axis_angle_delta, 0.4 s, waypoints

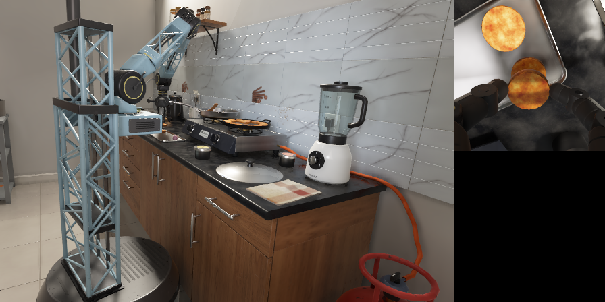R 522 456 888, 1 1 -100, 64 76 1, 49, tips 0 -37 175, 30 110 168, 0 34 177, -30 112 166. Base. Camera -464 -1168 1157, 68 69 -23, 72 -69 7

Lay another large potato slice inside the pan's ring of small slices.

position: 2.5 -4.9 10.7; rotation: 0.84 -0.55 0.06 1.0; gripper: 3.4; thumb: 0.0 0.4 -0.1; index: 0.0 -0.5 0.3; middle: 0.0 -0.5 -0.1; ring: 0.0 -0.9 0.6
